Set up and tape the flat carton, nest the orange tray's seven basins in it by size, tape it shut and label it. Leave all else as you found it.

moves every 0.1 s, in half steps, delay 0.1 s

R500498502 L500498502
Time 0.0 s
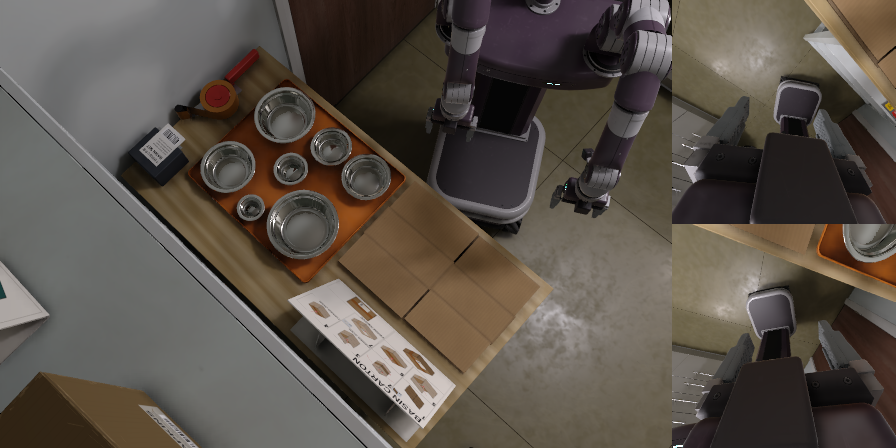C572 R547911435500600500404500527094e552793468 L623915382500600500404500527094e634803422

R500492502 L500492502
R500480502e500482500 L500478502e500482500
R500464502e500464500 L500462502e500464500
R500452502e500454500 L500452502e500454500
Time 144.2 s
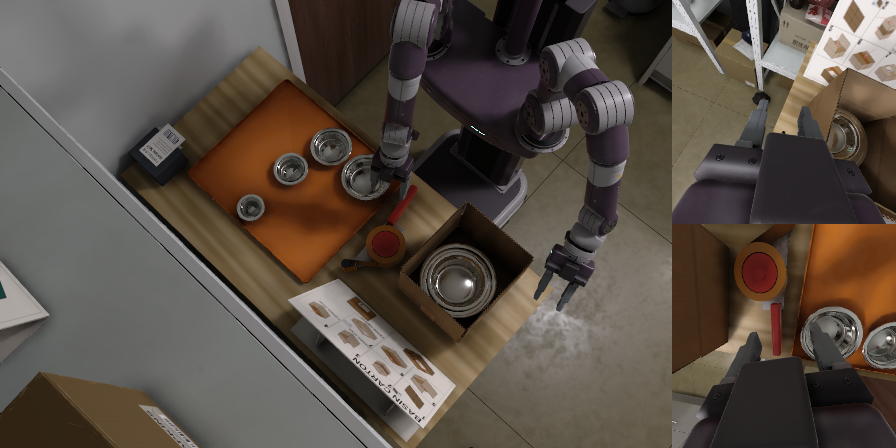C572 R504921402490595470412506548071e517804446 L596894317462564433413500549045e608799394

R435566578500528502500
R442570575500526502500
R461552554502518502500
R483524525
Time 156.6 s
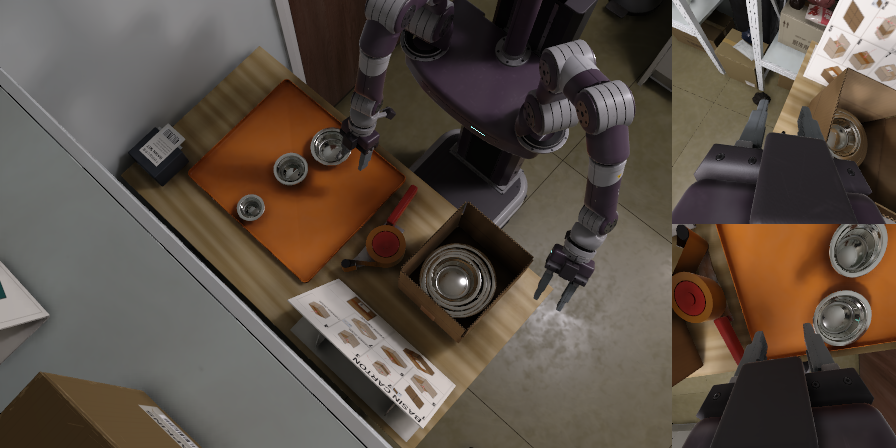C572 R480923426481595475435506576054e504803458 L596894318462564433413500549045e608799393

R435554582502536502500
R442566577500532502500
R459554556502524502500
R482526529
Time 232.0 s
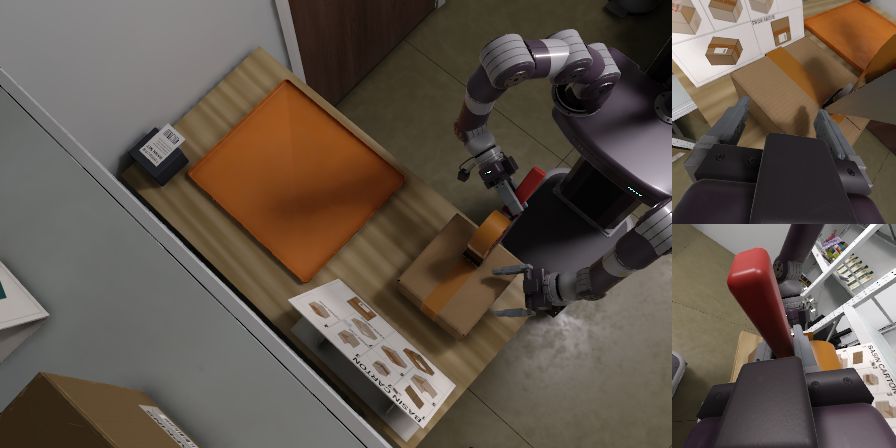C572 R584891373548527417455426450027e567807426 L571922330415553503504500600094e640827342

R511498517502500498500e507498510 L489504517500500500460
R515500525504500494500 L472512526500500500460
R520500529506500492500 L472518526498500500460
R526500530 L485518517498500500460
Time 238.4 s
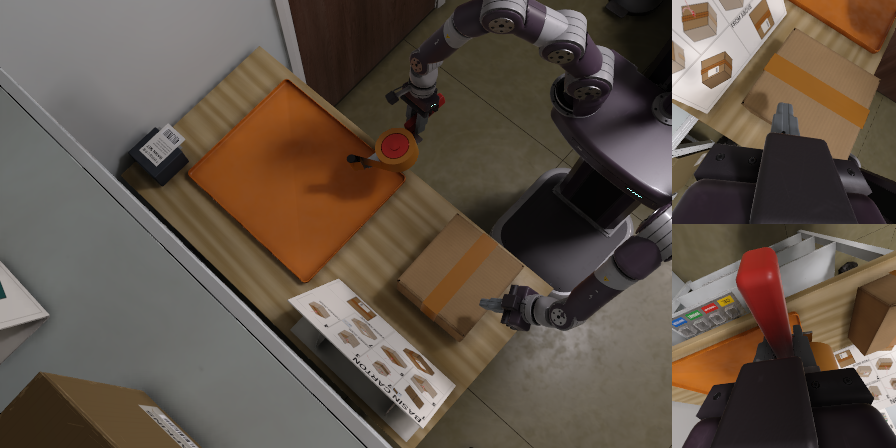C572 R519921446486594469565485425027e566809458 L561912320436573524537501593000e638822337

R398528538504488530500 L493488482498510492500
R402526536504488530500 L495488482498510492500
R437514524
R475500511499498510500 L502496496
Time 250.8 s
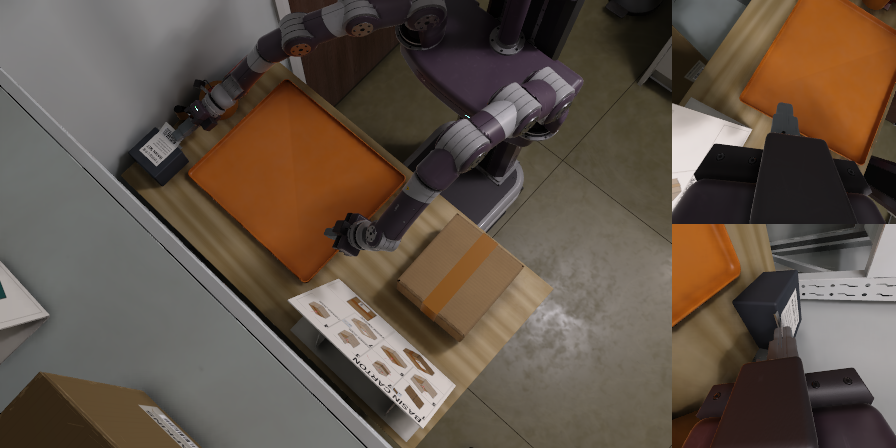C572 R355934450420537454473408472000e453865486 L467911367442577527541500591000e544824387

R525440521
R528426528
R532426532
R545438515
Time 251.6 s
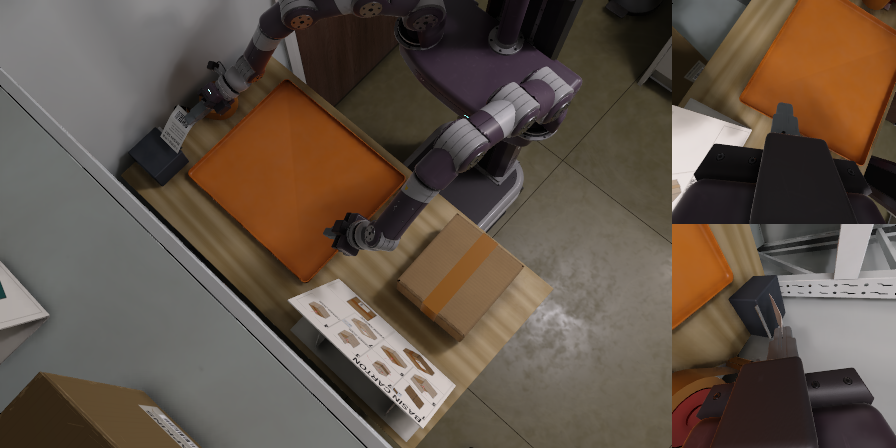C572 R374915451419539457471409471000e460834482 L467910367442577527541500591000e544824387

R596488439500506500500
R598488437
R598486437500502500500
R598486437500502500500
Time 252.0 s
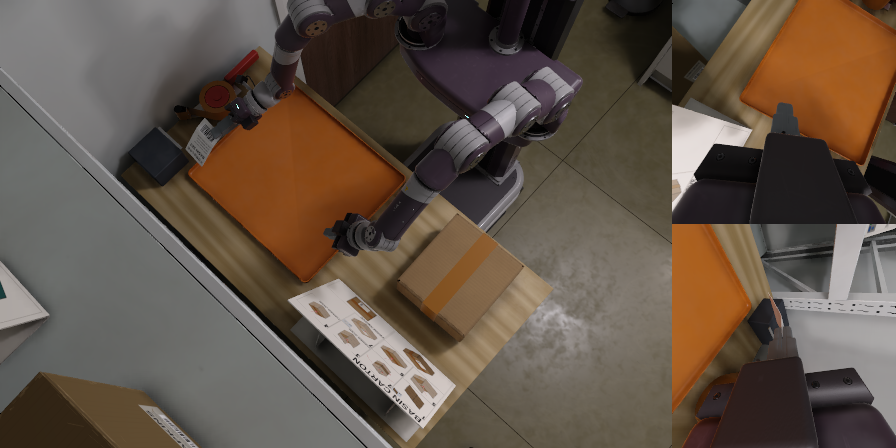C572 R394913438417540460470409473000e468826470 L467910368442577527541500591000e544824387

R598486437
R598488437
R598488437
R598486435
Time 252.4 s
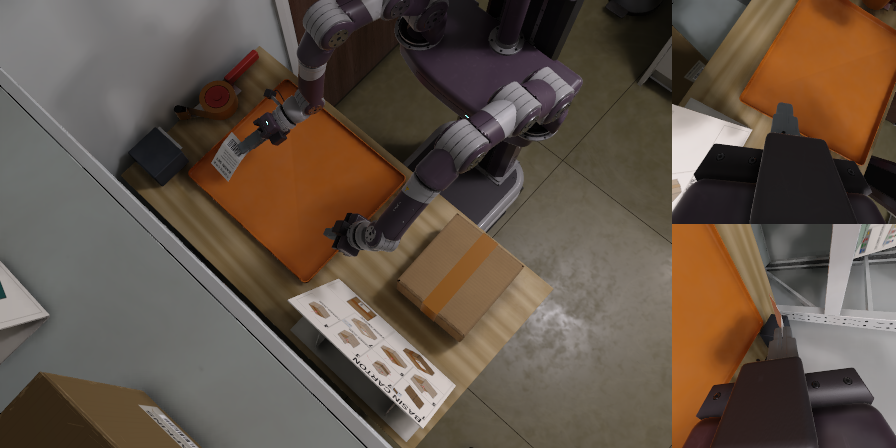C572 R413911425417540460469409473000e480822458 L468910367442577527541500591000e544824387

R596486437
R598488435500498502500
R598488435500496502500
R598488437
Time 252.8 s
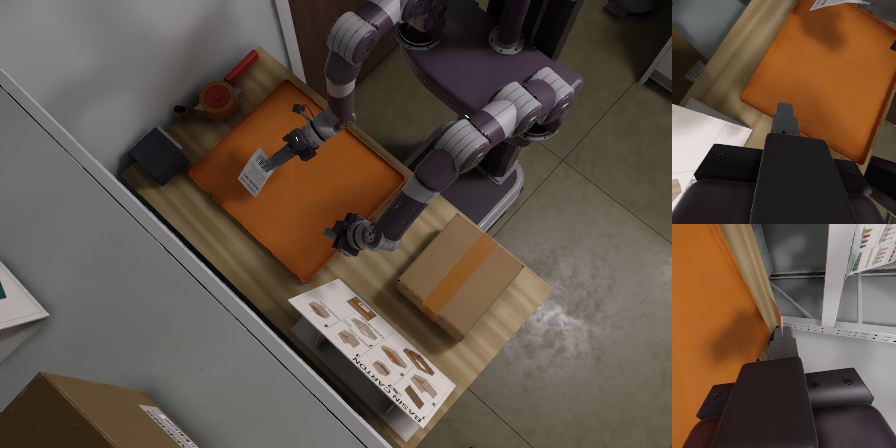C572 R433909412417539460470409473000e494819447 L468910367442577527541500591000e544824387

R596486437500496500500
R596486437500494500500
R596486437500494500500
R598488437500494500500
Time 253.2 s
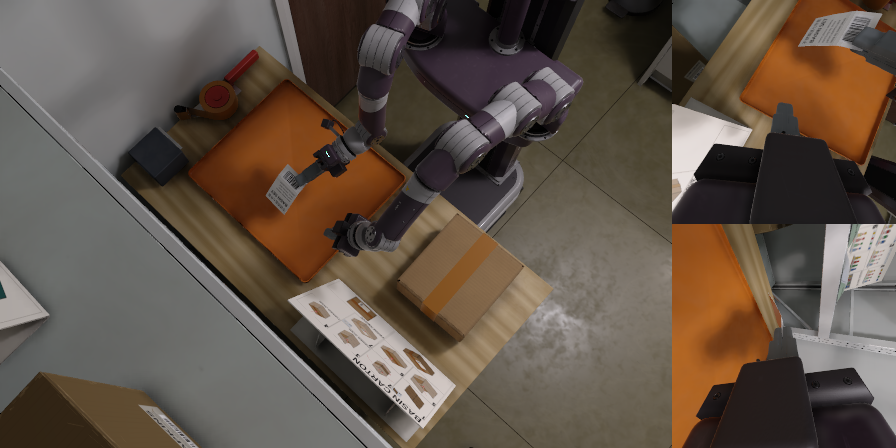C572 R453906398419539457471409472000e510818440 L468910367442577527541500591000e544824387

R598488435
R575490450500496500500
R540494474
hold
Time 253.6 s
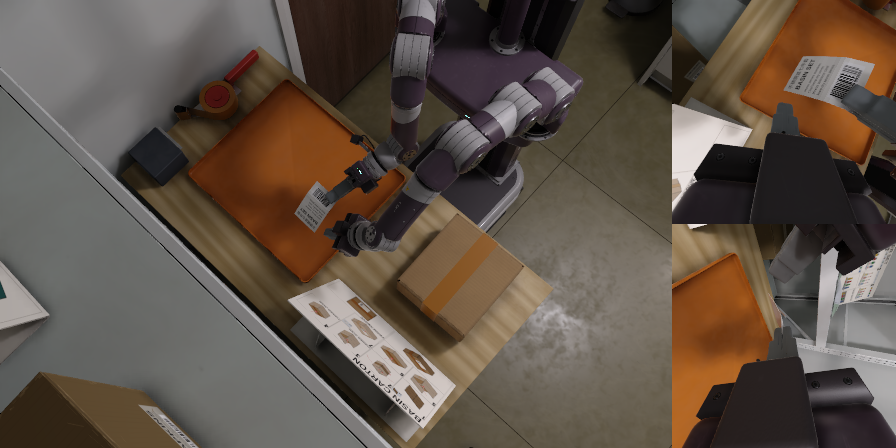C572 R471904387420539455471409471000e522817436 L468910367441577527541500591000e544824387

hold
hold
hold
hold
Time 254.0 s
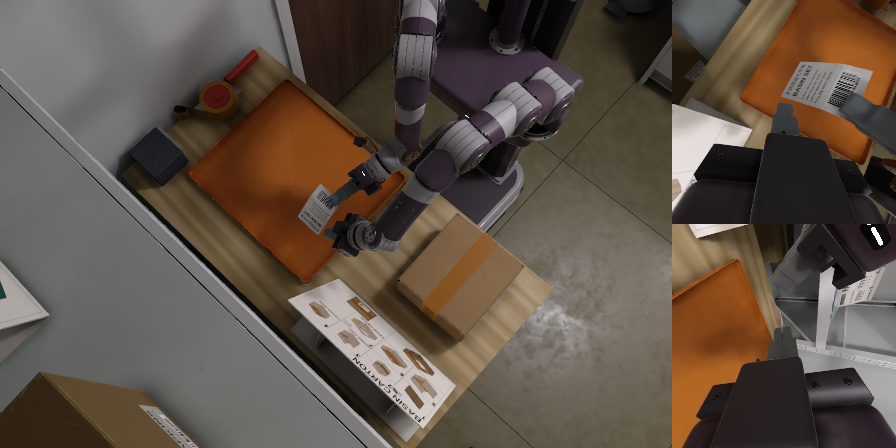C572 R471905386420540455471409471000e521817436 L468910367442577527541500591000e544824387

R500500504
hold
hold
hold
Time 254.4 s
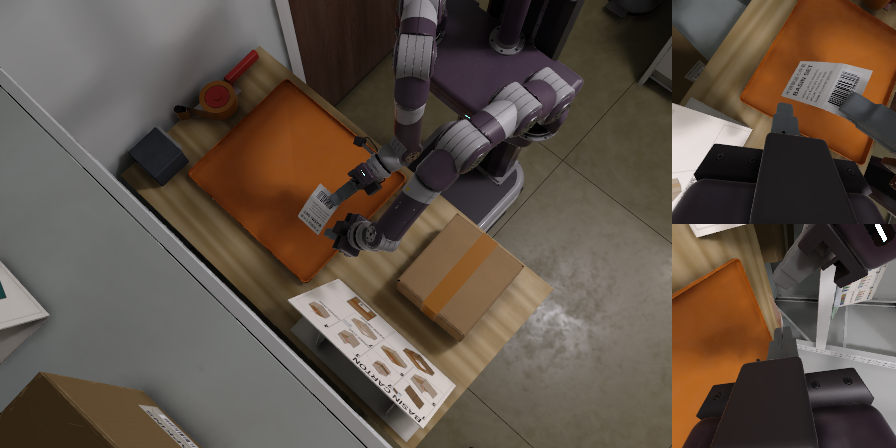C572 R470905387420540455471409471000e521818436 L468910367441577527541500591000e544824387

hold
B499505500
B496513500
B493522501
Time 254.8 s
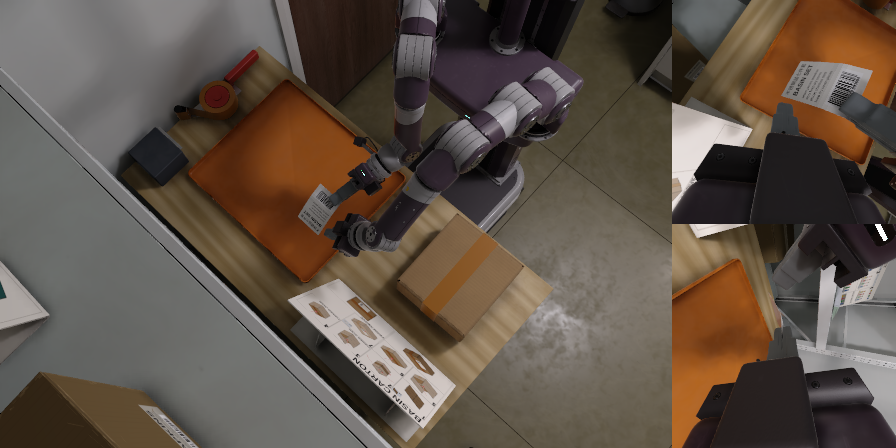C572 R471905386420540455471409471000e523817435 L469910367442577526541500591000e546824386

R508496498 B490531502
B488540502
B485548501
B483555502
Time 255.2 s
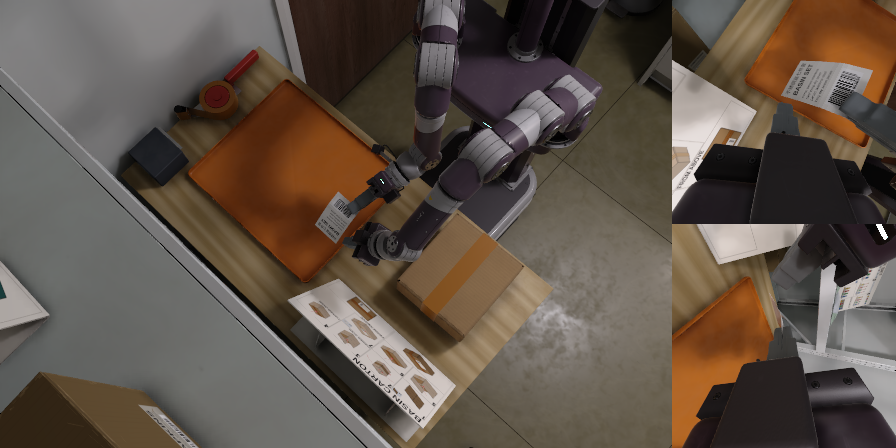C572 R487905378420540454471409471000e538817428 L485910359441577526541500591000e561824378

B481560502
B480564503
B479567503
B479568503
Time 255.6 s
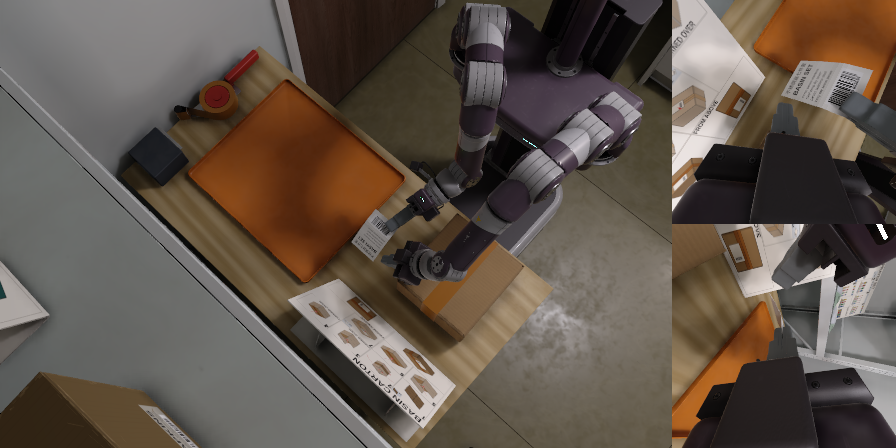C572 R513905365421540454472409471000e563817415 L510910345441577526540500592000e586824366

B479568502
B479567502
B480565503
B480563503
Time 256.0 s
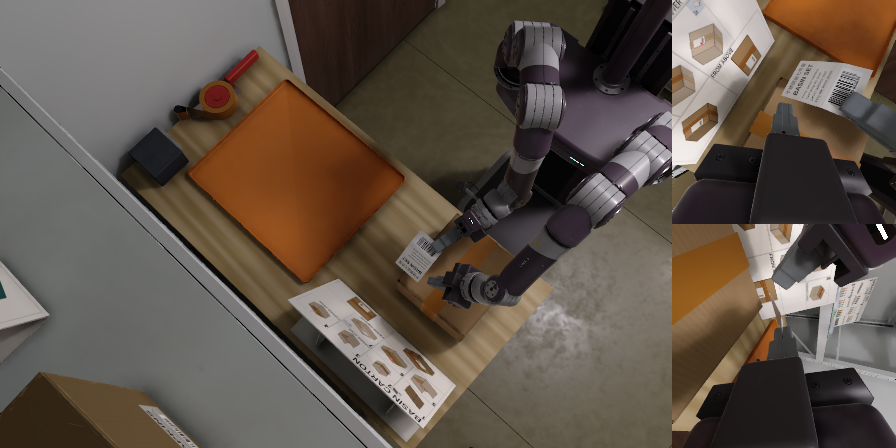C572 R540905351421539453472409470000e589817402 L538910331441576526540500592000e613824353

B482559502
B484551502
B486544502
B489536501
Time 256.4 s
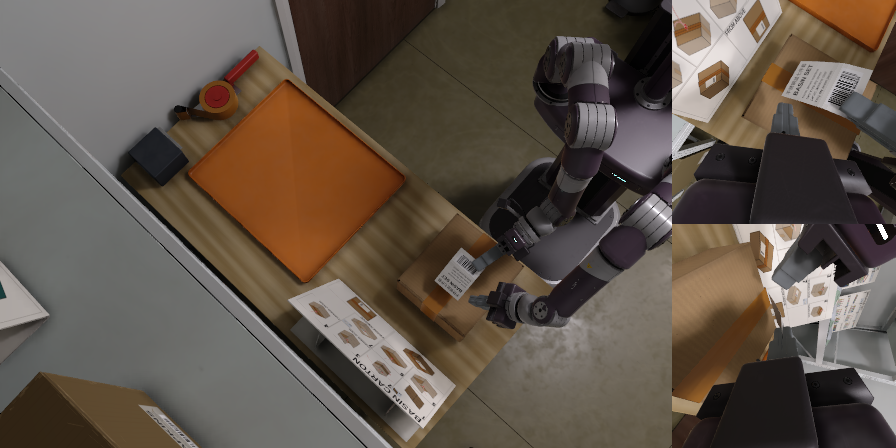C572 R562905340421539453472409470000e610818391 L560910320441576525539500592000e634824343

B492527501
B494518501
B497509501
hold
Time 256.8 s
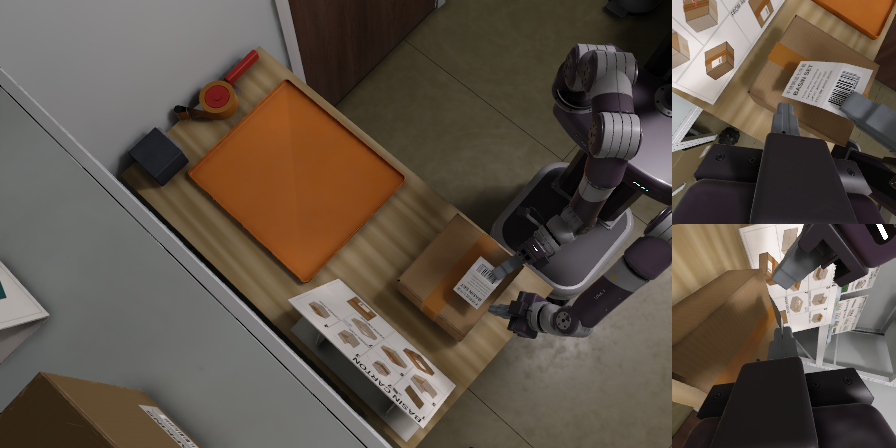C572 R569905336421539453472409470000e618818387 L568910317441576525539500592000e642824339

hold
hold
hold
hold
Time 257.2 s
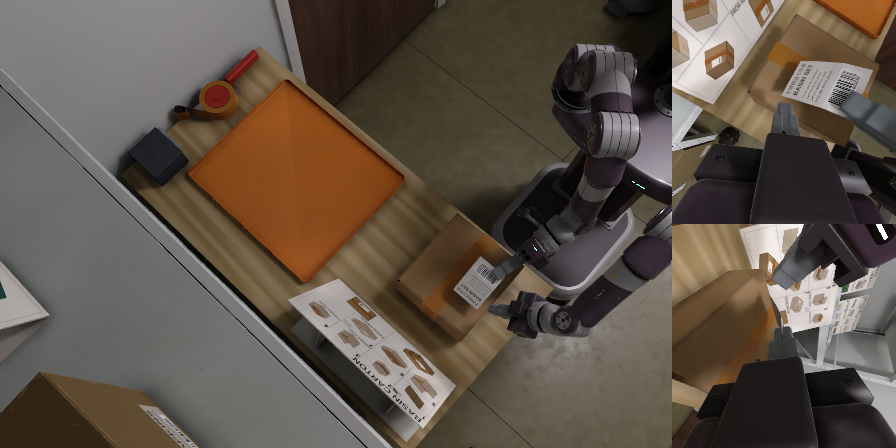C572 R569905336421540453472409470000e618817387 L567910317441577525539500592000e643824339

R504520506 L498502506
R501544510 L489508509
R501550510 L485512511
R502542508 L485512509
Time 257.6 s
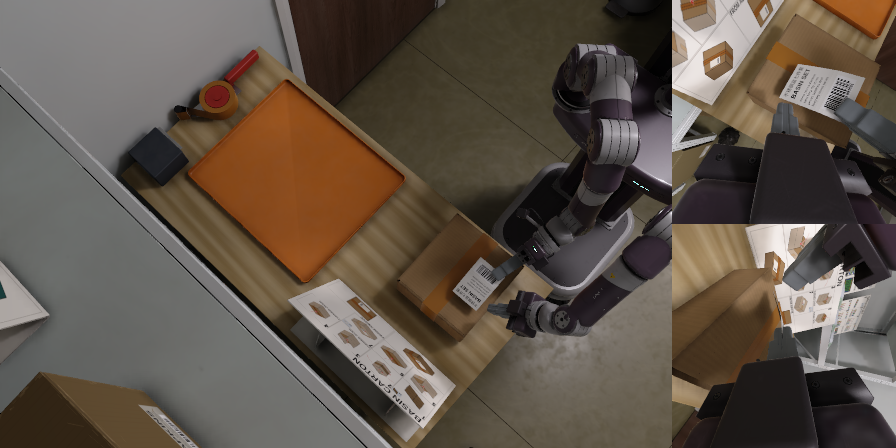C572 R569912337421539453472409470000e618823384 L565912318441577525539500592000e641825339

R508536508500500502500 L487510511
R509532511 L487508511
R509532513500500500500 L489510511
R507534510 L487512509
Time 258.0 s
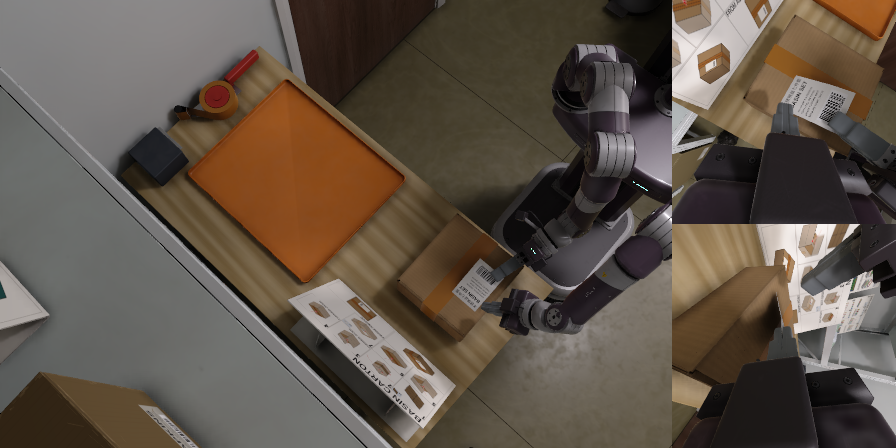C572 R571919339421539453473408470000e619830382 L562914320441577525539500592000e639828340

R508534508 L487510509
R508532508 L485510511
R506520506 L481518521
L472524528
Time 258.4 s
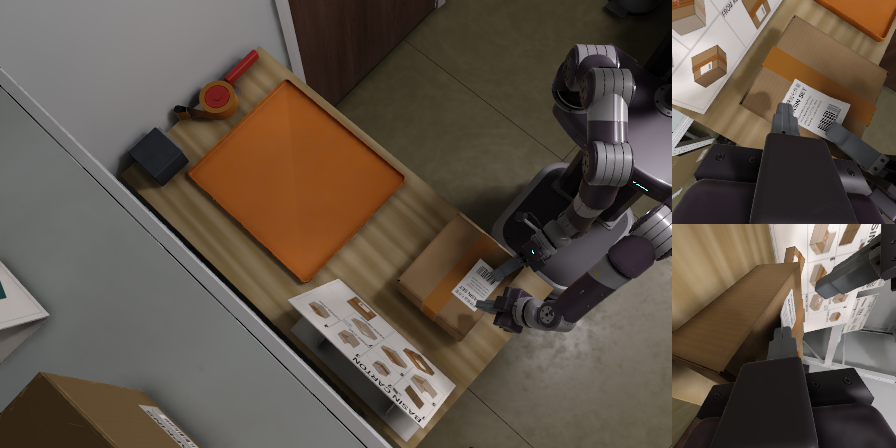C572 R572926340421539453473409470000e620836380 L559918322441577525539500592000e637831341

L468526532
L472526530
L481526523
L491524512
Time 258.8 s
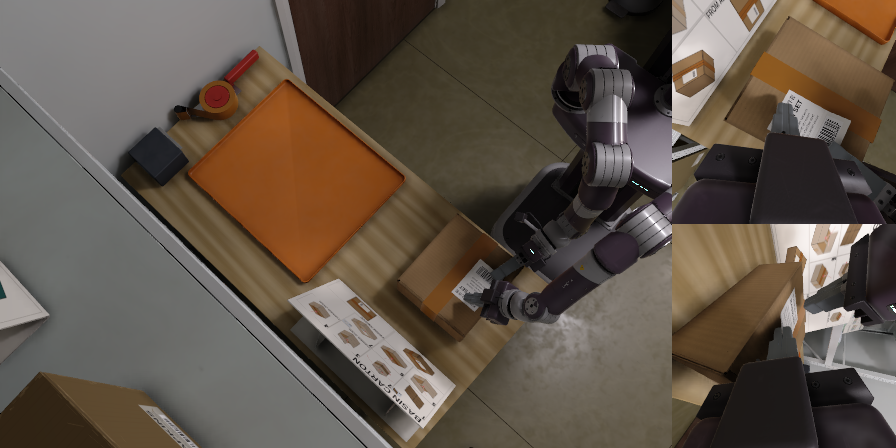C572 R572926340421539453473409470000e620836380 L553924327441577525539500592000e632836343

L498524506
L500522504
L502514504
hold
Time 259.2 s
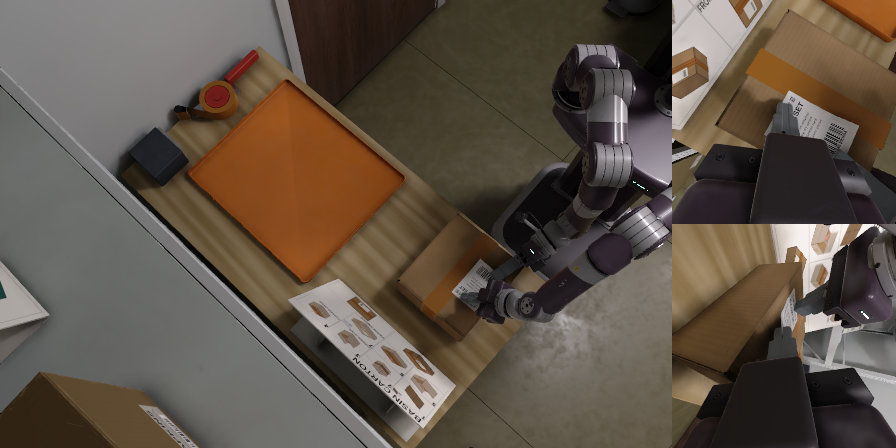C572 R572926340421539453473408470000e620836380 L552927328440576525539500592000e632839343

hold
R502496504500500500515
R502492504
R504492504
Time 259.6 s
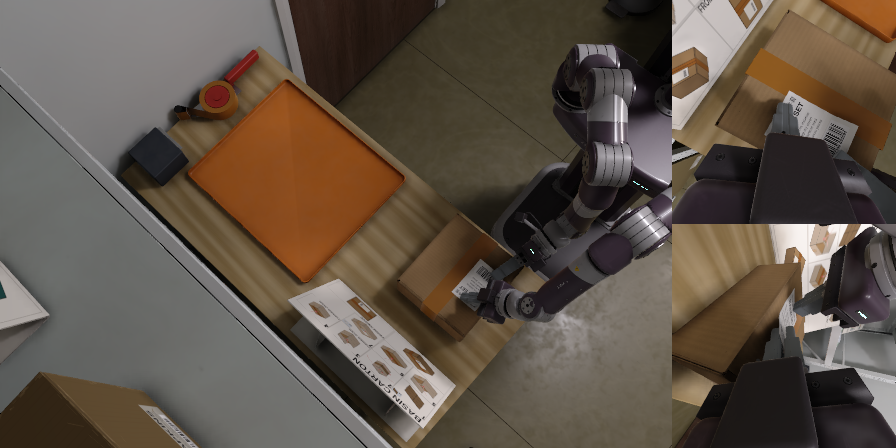C572 R572925340421538452473408471015e619836380 L552927328440576525539500592000e632839343

R504494506
R508494508
R511496515
R515498517
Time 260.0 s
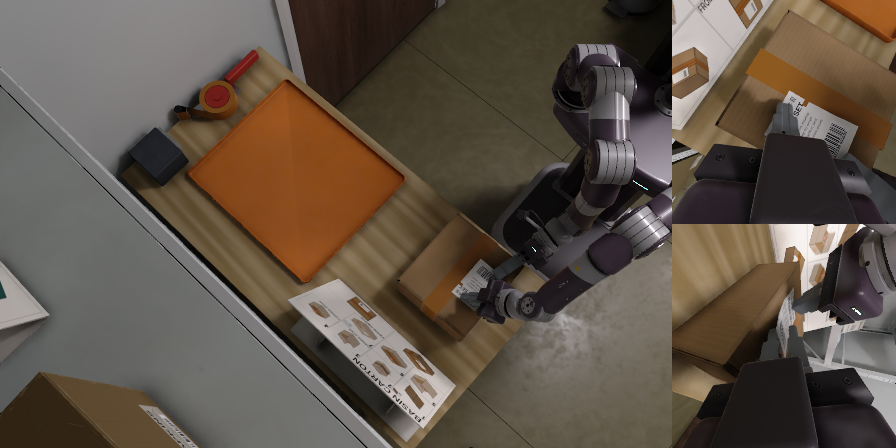C572 R573924342421539453473408470015e621834380 L552927328440576525539500592000e632840343

R515500519
R515498519
R519494523 L502506504
R530474538 L509490511
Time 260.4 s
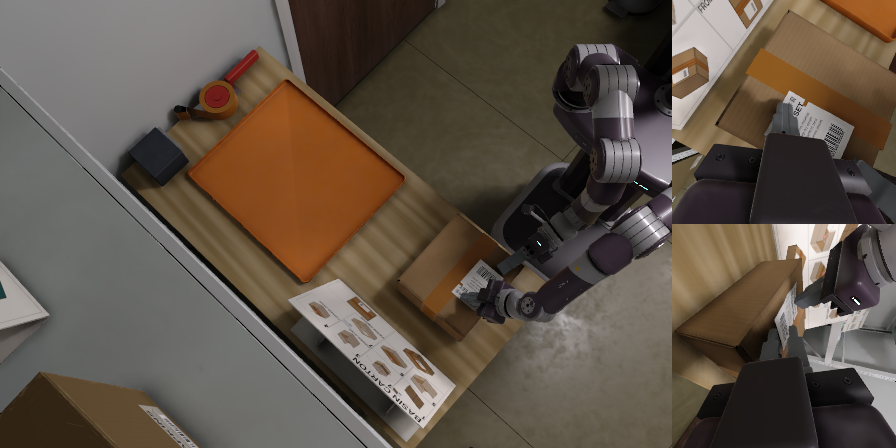C572 R577924346421539453473409470015e624834381 L552927328440576525539500592000e632840343

R537452552498500498500 L517476521
R504444562495500488500 L528476534
R464450568491498477500 L536490540
R438456569488498471500 L524514529
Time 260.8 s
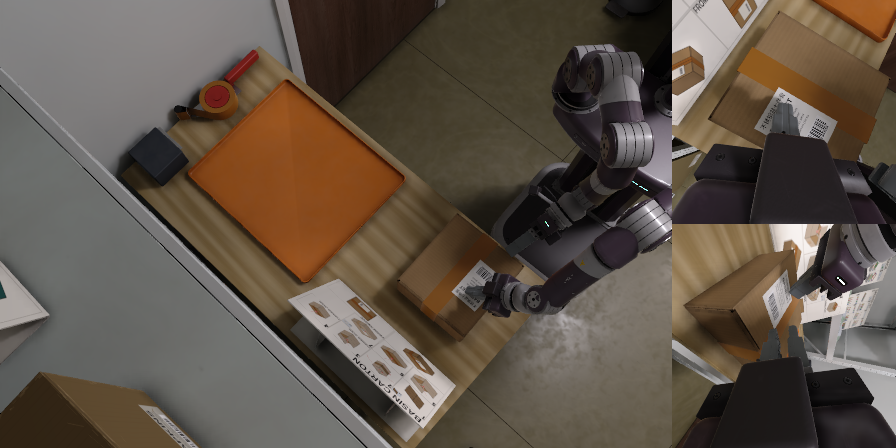C572 R578914357425544450465410473015e622821389 L558924333440576525539500592000e634832346

R434458566486498471500 L511526515
R436458564488496471500 L511506513
R440456565488496471500 L519476519
R444456565486498473500 L528476530
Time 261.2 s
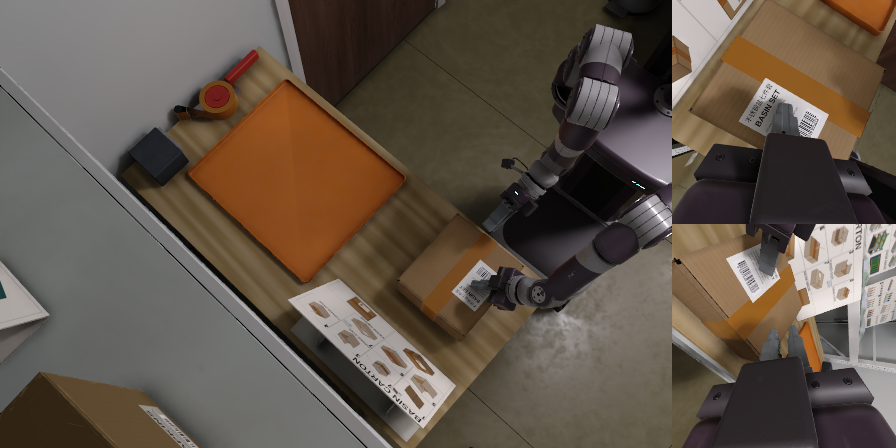C572 R564906371437553444448417480015e603806407 L560925337441577525539500592000e634830347

R446456561487498473500 L536492536
R466472540493498484500 L528516530
L513528515
R498498498 L504522502
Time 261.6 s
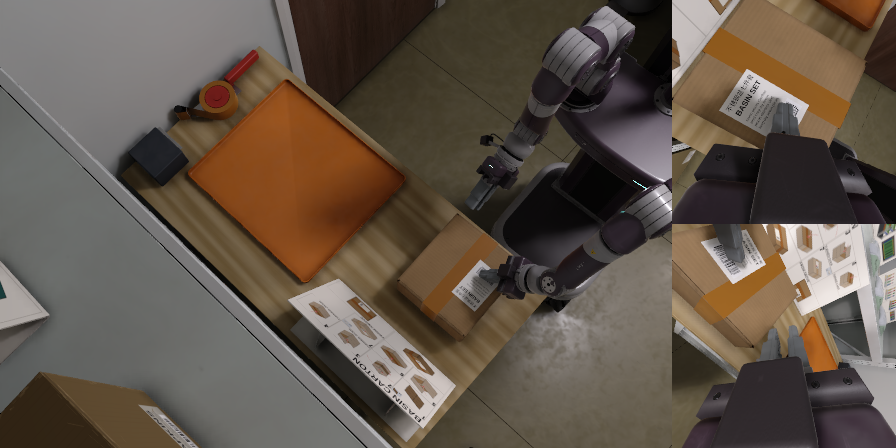C572 R556900380444557440438423484015e596799421 L565927342441577525539500592000e636828349

hold
L504508498
hold
hold
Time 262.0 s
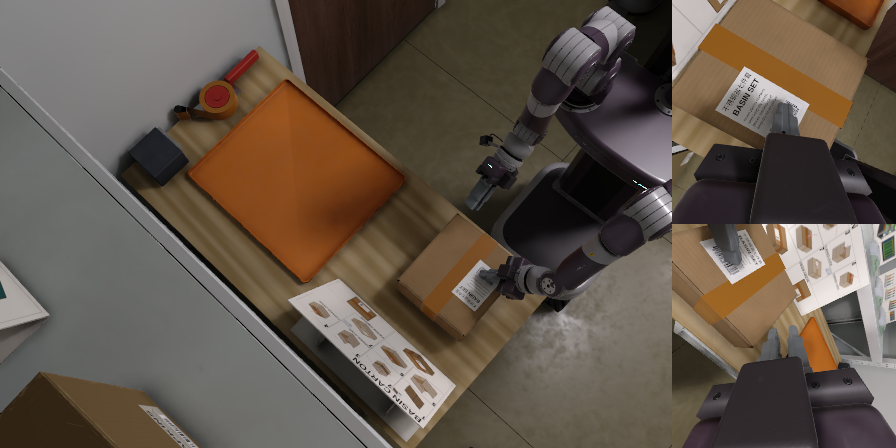C572 R556900380444557440439423484015e596799421 L565927342440576525539500592000e635829349

hold
R502498496
R504498496
hold
R502500498
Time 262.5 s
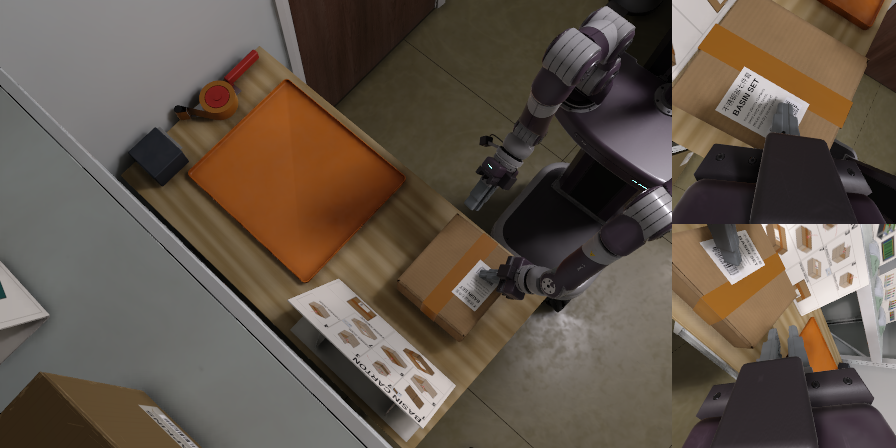C572 R556900379444557440439423484015e596799421 L565927342440576525539500592000e635829349

hold
hold
R502498500500500500525 L510472495498500498540
L519436487
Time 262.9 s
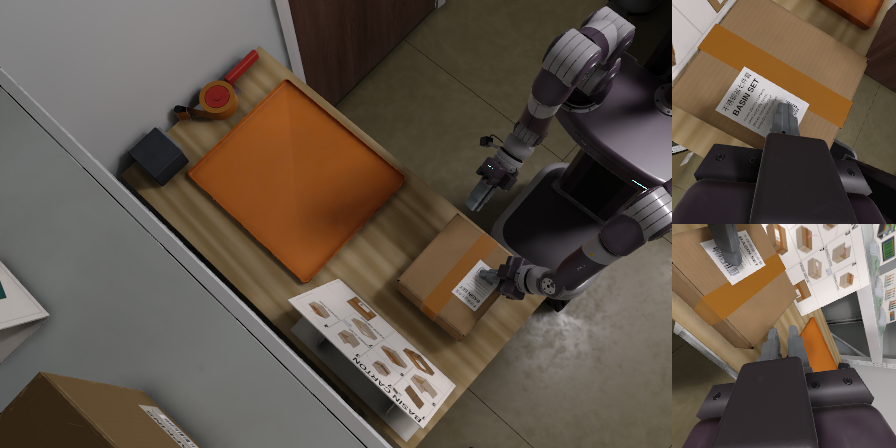C572 R556900379444557440439423484018e596799421 L565927342440576525539500592000e636827349

L536420472
L558430459500500500500
L569436452
L569438452
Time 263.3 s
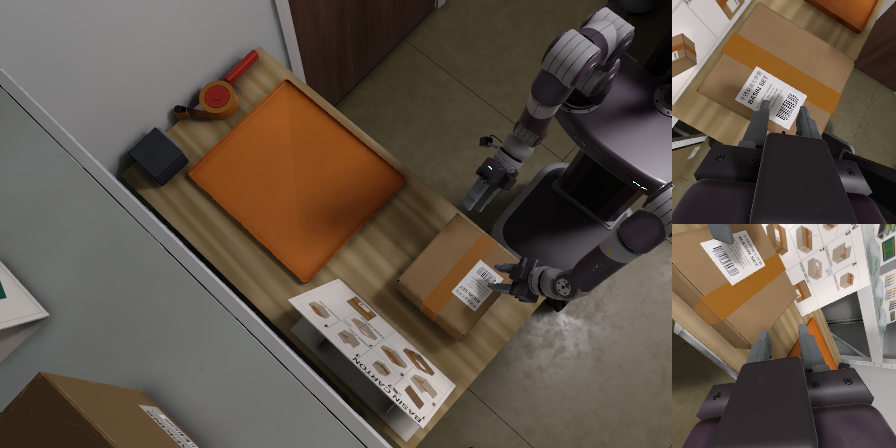C572 R556900379444557440439423484040e596799421 L574913336440576525539501592040e646814347

L569438450
L565444454
L542462470
L517484489
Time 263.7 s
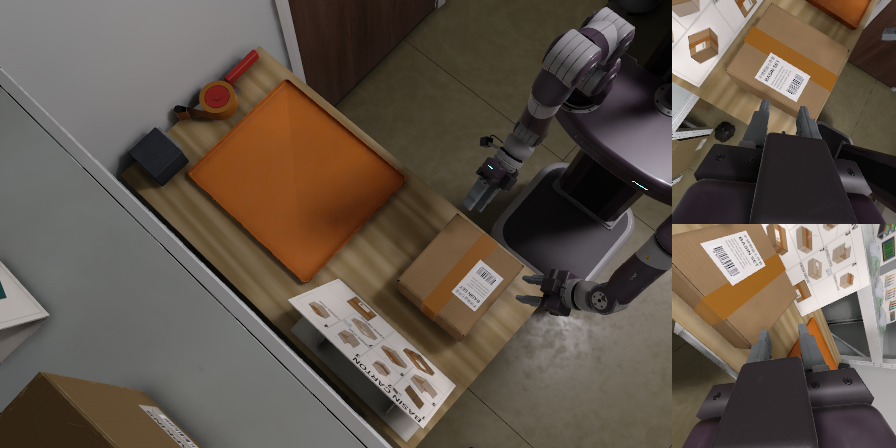C572 R556900379444557440439423484040e596799421 L587901326440576524539501592040e655806345

hold
hold
hold
hold
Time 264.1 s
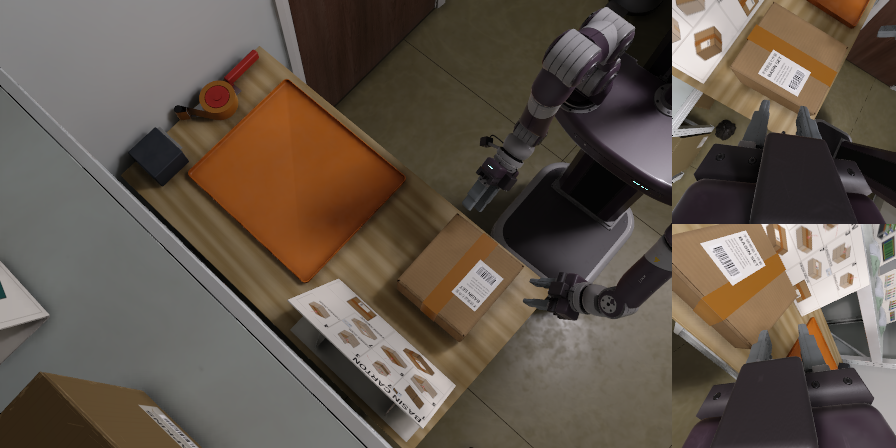C572 R556900379444557440438423484040e596799421 L588901325441577525539500592040e656806345

L504498502
R502498504 L504498502
R502498504
hold
